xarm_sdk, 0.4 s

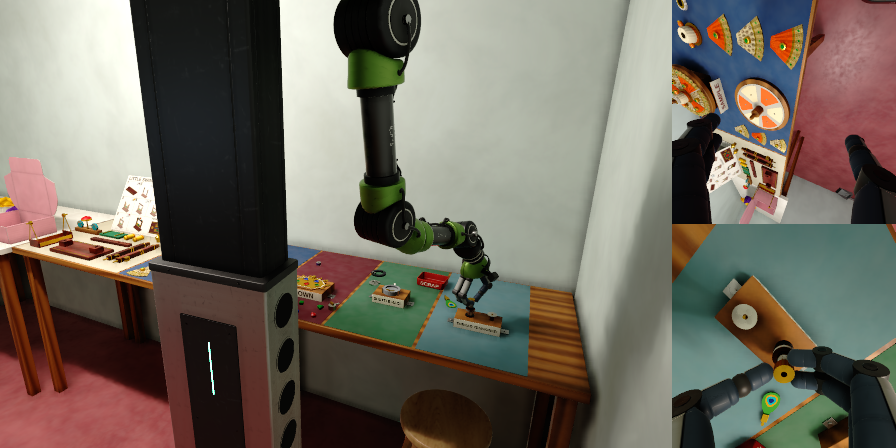R 471 -419 873, -1 -1 -100, -76 65 1, 14, tips 0 -18 128, 12 12 130, -12 13 130. L 282 427 1048, 33 34 -88, -94 6 -33, 126, tips 0 75 145, 12 -74 147, -12 -74 147. Base. Camera -689 -454 1441, 89 36 -29, 38 -93 0
right.set_servo_cartesian([471.0, -418.8, 872.7, 179.7, -0.7, -130.4])
right.set_gripper_position(91)
right.move_thumb(0.0, -18.4, 128.0)
right.move_index(11.5, 11.8, 130.5)
right.move_middle(-11.5, 12.7, 129.9)
left.set_servo_cartesian([281.7, 427.4, 1047.9, -159.3, 20.1, -86.4])
left.set_gripper_position(850)
left.move_thumb(0.0, 75.2, 145.4)
left.move_index(11.5, -74.1, 146.5)
left.move_middle(-11.5, -74.1, 146.5)
base.move(0.0, 0.0, 0.0)

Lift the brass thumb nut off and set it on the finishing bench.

right.set_servo_cartesian([472.9, -418.6, 873.4, 180.1, 0.1, -131.3])
right.set_gripper_position(159)
right.move_thumb(0.0, -21.1, 129.3)
right.move_index(11.5, 20.0, 130.8)
right.move_middle(-11.5, 20.4, 131.1)
left.set_servo_cartesian([281.8, 427.0, 1048.1, -159.3, 20.2, -86.4])
base.move(0.0, -0.1, 0.0)
